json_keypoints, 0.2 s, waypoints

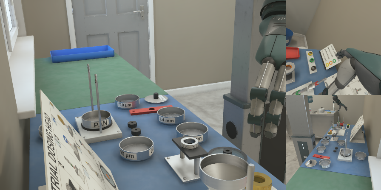R 420 -454 315, 7 -5 -100, 57 -82 8, 96, tips 16 -24 116, 21 118 116, 4 118 118. Base. Camera 727 -762 494, -88 33 -33, 36 93 -4
{"arm": {"points": [412.1, -447.7, 434.1, 386.9, -406.9, 309.7, 453.4, -501.5, 319.4], "thumb": [15.5, -24.4, 116.1], "index": [21.2, 118.0, 116.3], "middle": [4.5, 117.9, 117.8]}, "base": [0.0, 0.0, 0.000]}

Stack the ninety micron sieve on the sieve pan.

{"arm": {"points": [411.4, -448.3, 434.9, 386.3, -407.6, 310.5, 452.8, -502.1, 320.2], "thumb": [15.1, -24.3, 115.8], "index": [21.3, 117.9, 116.4], "middle": [4.5, 117.9, 117.7]}, "base": [-0.5, 0.0, 0.005]}
